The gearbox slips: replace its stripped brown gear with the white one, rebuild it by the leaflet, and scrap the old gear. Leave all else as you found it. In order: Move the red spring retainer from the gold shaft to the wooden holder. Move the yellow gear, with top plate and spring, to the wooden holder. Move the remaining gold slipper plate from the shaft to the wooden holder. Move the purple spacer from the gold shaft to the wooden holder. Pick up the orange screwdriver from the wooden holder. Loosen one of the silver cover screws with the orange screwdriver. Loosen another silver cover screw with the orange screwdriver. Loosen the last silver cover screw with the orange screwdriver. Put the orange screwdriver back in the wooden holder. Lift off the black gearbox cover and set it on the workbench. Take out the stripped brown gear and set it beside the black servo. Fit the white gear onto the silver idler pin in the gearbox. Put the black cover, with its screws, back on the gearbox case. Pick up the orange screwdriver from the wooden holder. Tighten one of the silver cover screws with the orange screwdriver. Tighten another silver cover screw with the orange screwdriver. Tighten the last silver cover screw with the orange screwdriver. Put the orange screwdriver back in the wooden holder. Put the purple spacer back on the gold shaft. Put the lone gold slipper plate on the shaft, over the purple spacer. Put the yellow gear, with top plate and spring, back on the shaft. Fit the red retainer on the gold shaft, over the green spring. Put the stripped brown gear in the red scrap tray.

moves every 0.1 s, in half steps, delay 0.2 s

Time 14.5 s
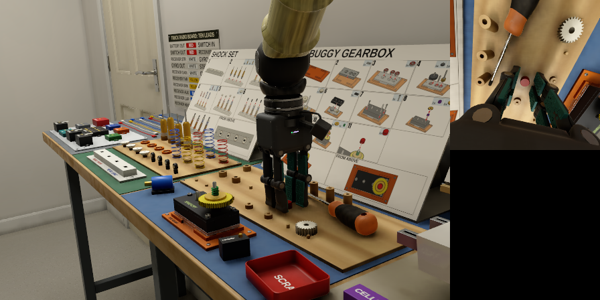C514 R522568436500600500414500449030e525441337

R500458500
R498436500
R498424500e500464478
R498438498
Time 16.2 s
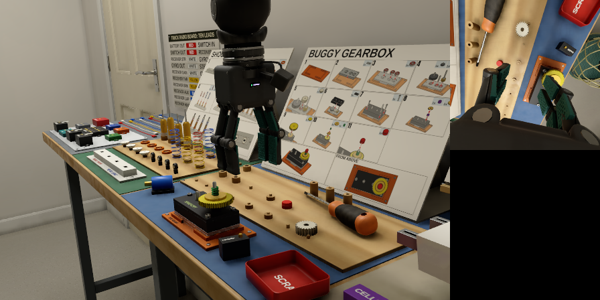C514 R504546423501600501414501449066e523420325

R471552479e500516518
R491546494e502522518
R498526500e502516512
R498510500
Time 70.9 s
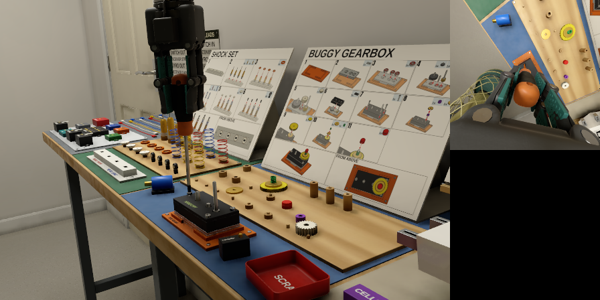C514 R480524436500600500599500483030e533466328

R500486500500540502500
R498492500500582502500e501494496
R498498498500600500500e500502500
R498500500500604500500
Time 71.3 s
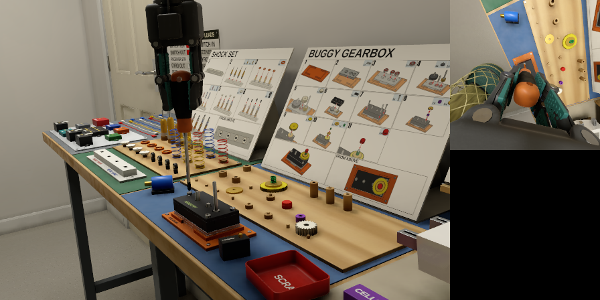C514 R480522436500600500598500482030e533464328

R498498500500604500500e498492502
R498500500500604500500e500498500
R498500500500604500500e498494502
R498498500500604500500e498494502
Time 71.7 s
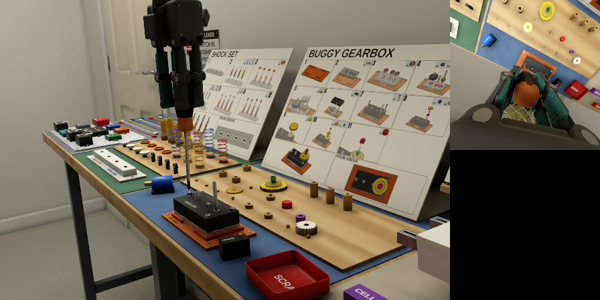C514 R480522435500600500550500413030e533464328

R498500500498604500500
R500498500500604500500e498494502
R500498502500604500500
R498500500500602500500e500498500
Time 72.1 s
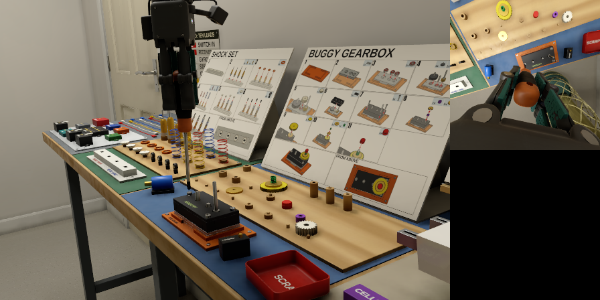C514 R480522436500600500474500403030e533462328

R498500502500604500500
R498502500500604500500e498496502
R500498500500604500500e500500500
R500498500500604500500
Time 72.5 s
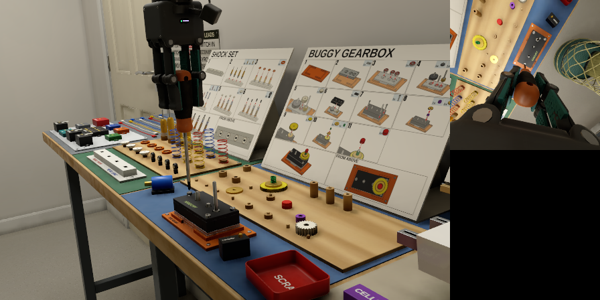C514 R480522436500600500419500441030e533461328

R500498502500606502500e500488498
R500500500500604500500e500498500
R500500500500604500500
R500498500500604500500e500490498
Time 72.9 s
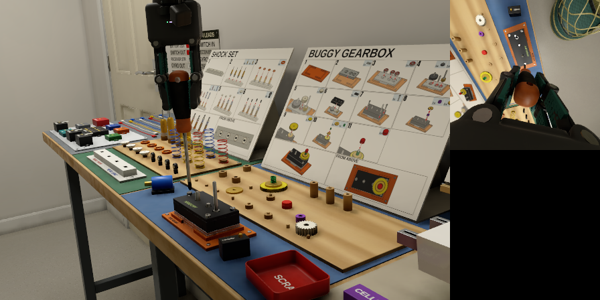C514 R480522436500600500401500515030e533459328

R500498500500604500500e500492498
R500500500500604500500e501494496
R500498500500600500500e500490498
R500500500500586500500
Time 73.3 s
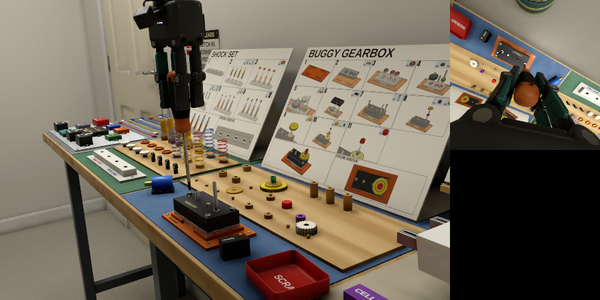C514 R480522436500600500448500586030e532457328

R498500500500566500500e498496502
R498506500500536500500
R500514498500512500500
R500510500
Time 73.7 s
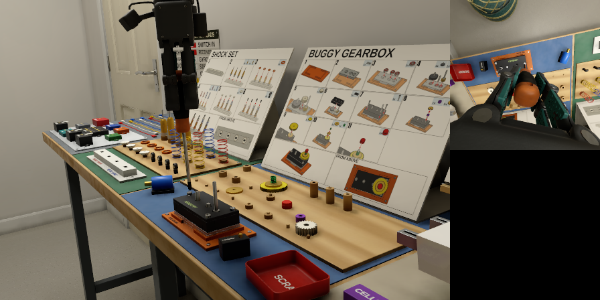C514 R480522436500600500500500600030e532456328

R500504500500500500500
hold
hold
R500504500500456500500e502506498
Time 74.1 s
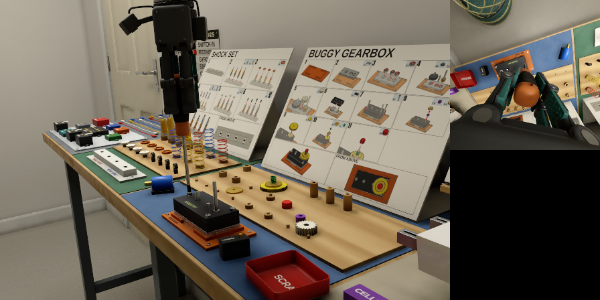C514 R480524436500600500505500600030e532457328

R500506500500414500500e502514500
R500506500500396500500
R498506500500394500500e500510502
R498506500500394498500e500512502
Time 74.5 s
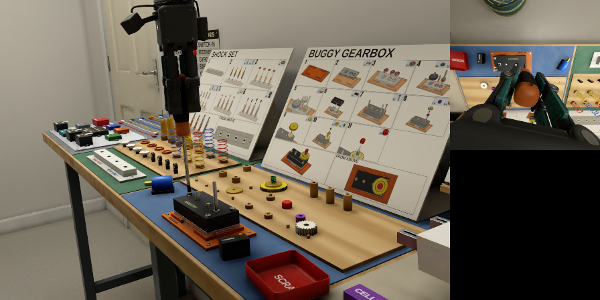C514 R480524436500600500457500590030e533458328

R498506500500392498500e500512502
R500506500500394500500e500512502
R500506500500394500500e500510502
R500506500500394500500e500510502
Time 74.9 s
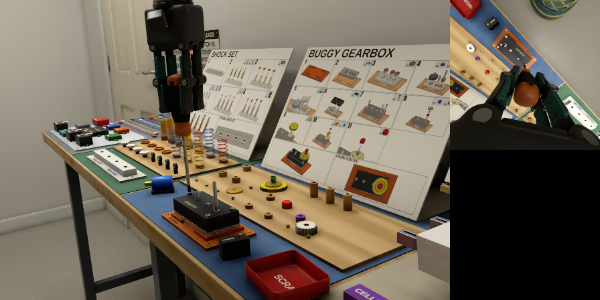C514 R480523436500600500410500543030e533459328

R498506500500394498500e500512502
R498506500502392498500
R500506500502392500500e502508498
R500506500500394500500e503512495
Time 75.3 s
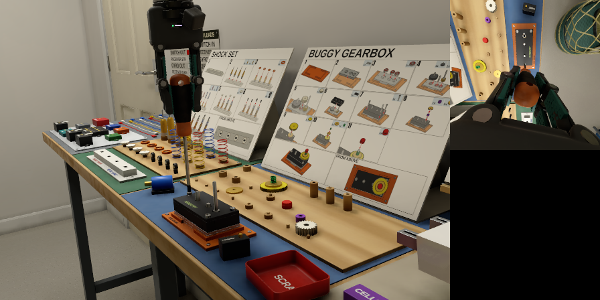C514 R480523436500600500409500458030e533461328

R500506500500394500500e503512495
R500506500502394500500e502508498
R500506500502394500500e502508498
R500506500502392500500e502508498
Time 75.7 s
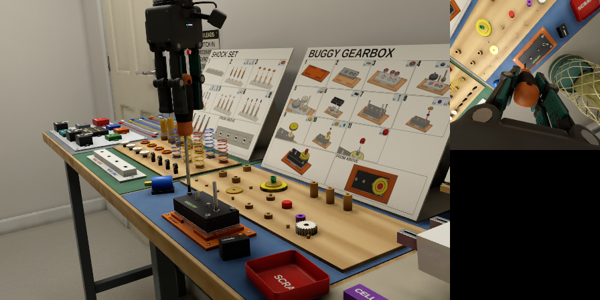C514 R480523436500600500465499406030e533462328

R500506500500394500500e502508498
R500506500500394500500e502508498
R500506500502394500500e502510498
R500506500500394500500e503510495
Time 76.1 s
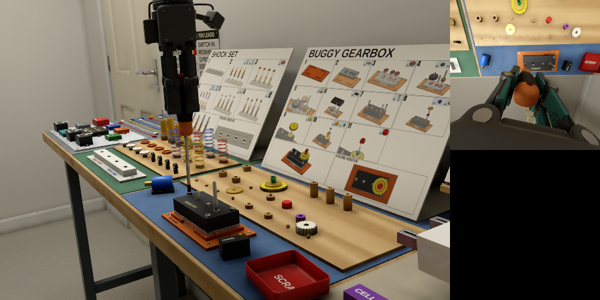C514 R480523435500600499532499405030e533463328

R500506500500394500500e502508498
R500506502500396500500e502508498
R500506500500412500500
R500504500500432500500e502506498
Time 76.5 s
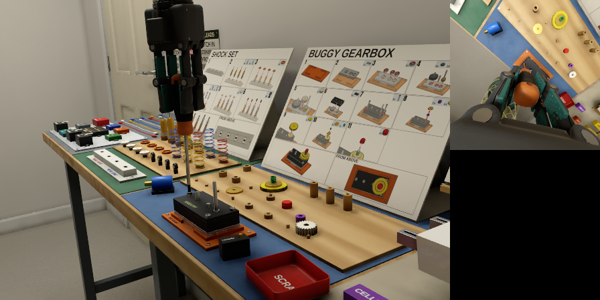C514 R480523435500600500589499455030e533464328

R500496500500460500500
R500488500500492502500
R500486500500540502500e498492502
R498492500500582500500e498494502
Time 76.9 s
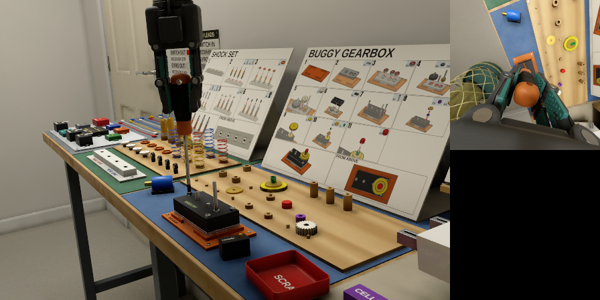C514 R480523436500600500600500493030e533464327

R498498500500600500500e498494502
R498500500500602500500e498494502
R498498500500604500500e498492502
R498500500500606500500e498494502
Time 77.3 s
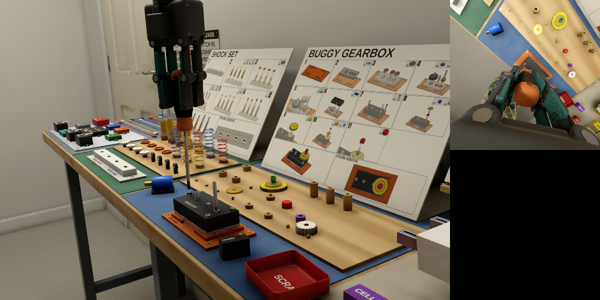C514 R480522436500600500573500432030e533463328

R498500500500604500500e498494502
R498500500500604500500e498494502
R498500500500604500500e498494502
R498498500500604500500e498494502
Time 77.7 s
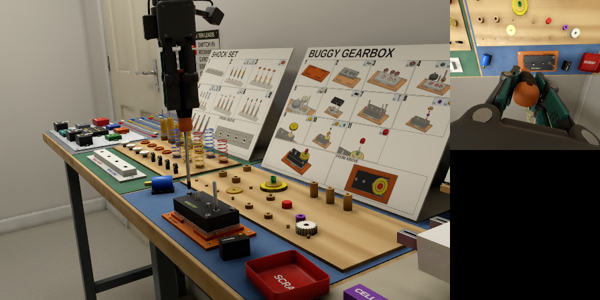C514 R480522436500600500504500400030e533462328

R500498502500604500500
R500500502500604500500e500490498
R498500500500606502500e498498502
R498500500500604502500e500500500
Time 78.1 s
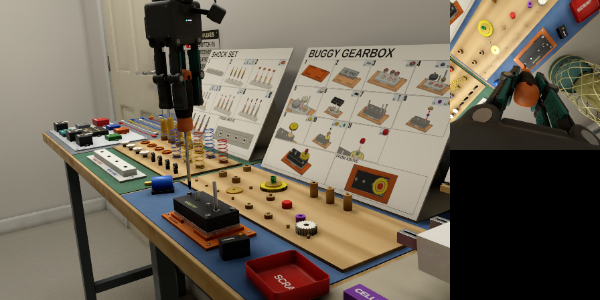C514 R480522436500600500432500426030e533460328

R500498500500604500500e498492502
R500500500500604500500e500490498
R500498500500604500500e500490498
R500498500500604500500e498494502
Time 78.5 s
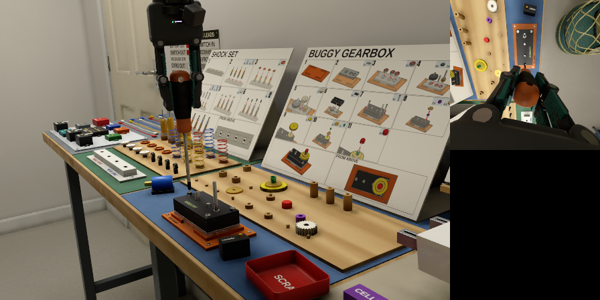C514 R480522436500600500401500485030e533459328

R500498500500604500500
R500500500500606502500e498490500
R500500500500604502500e500494498
R500498500500604500500e498496502
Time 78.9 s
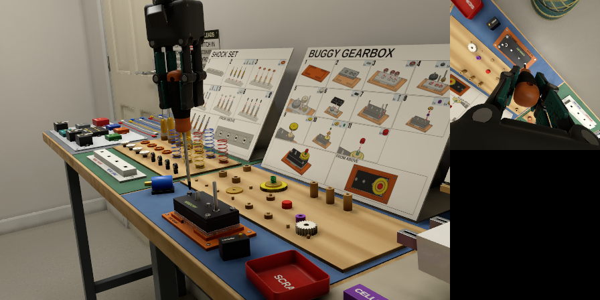C514 R480522436500600500426500567030e532456328

R500498500500600500500
R500500500500586500500e500492498
R500500500500566500500
R500508500500538500500
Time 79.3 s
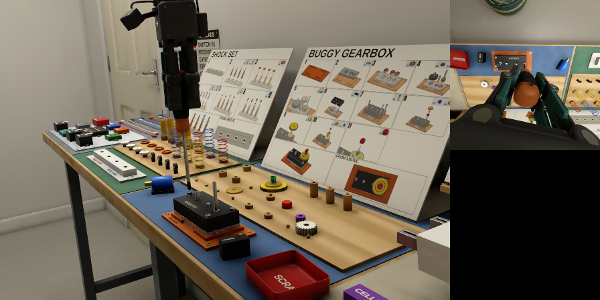C514 R480522436500600500489500599030e532455328

R500514500
hold
R500506500
hold
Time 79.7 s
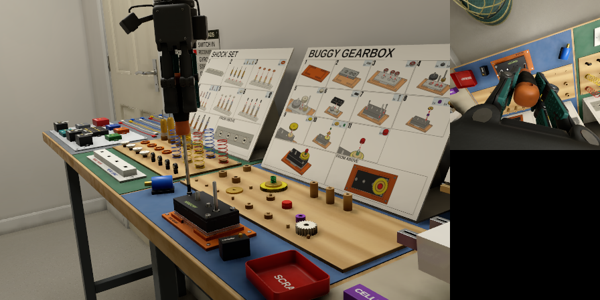C514 R480523436500600500505500600030e532454328

hold
R498504500500456500500e502512500
R498504500500412500500e501516504
R500504500500396500500e502514500
R500504502500396500500e500512502
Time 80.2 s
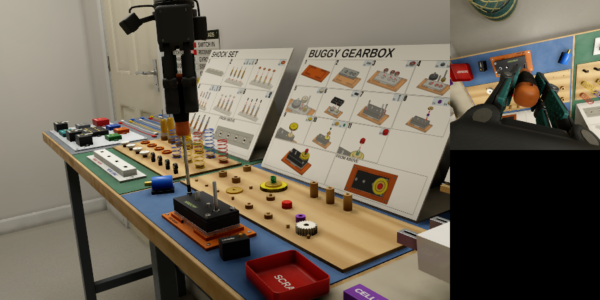C514 R480523436500600500484500599030e532455328

R498504500500394500500e500512502
R498504500500394498500e500510502
R498504500500394500500e500510502
R500504500500394500500e500510502
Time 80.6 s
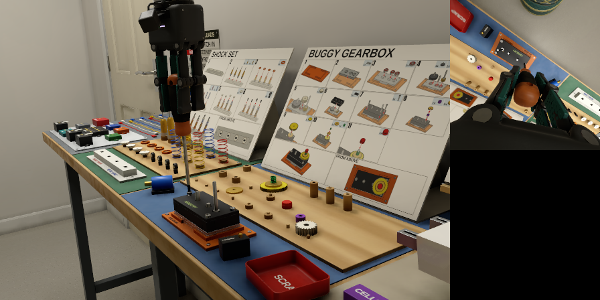C514 R480523436500600500420500559030e532457328

R498504500500394500500e500510502
R498504500502394500500e500510502
R498504500502394500500e502508498
R500504498502394500500e502510498
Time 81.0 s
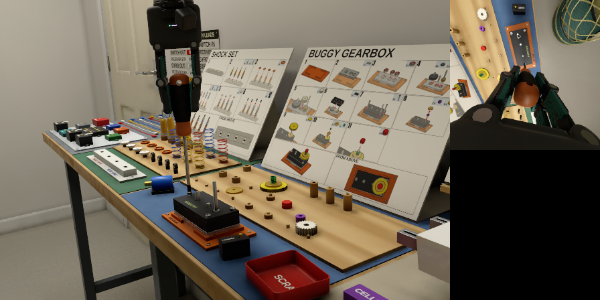C514 R480523436500600499403500476030e532460328

R500504498502394500500e503512495
R500504500502394500500e500510502
R498504500500394500500e500510502
R498504500502396500500
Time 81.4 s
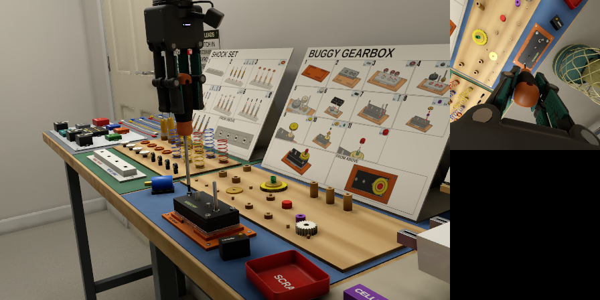C514 R480523436500600500440500420030e533461328

R500504498502394500500e502510498
R500504500502392500500
R502504500500394500500e502510498
R500504500500394500500e502510498
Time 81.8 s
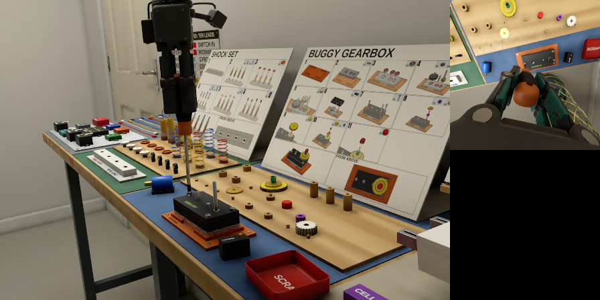C514 R480523435500600500513500401030e533462328

R500504500502394500500e502510498
R500504500500394500500e503510495
R502504502500398502500
R502504502500414502500e502508498
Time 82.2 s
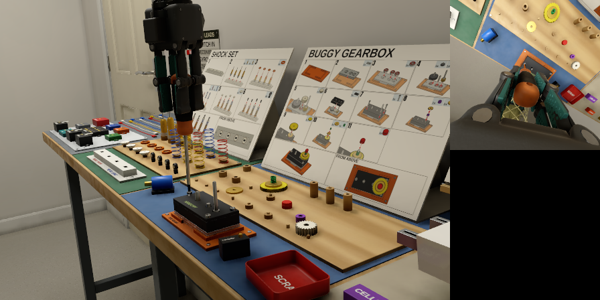C514 R480523435501600500585499447030e533463328

R500504500500434500500
R498496500500462500500
R498488500500492500500
R498486500500540500500e500500500
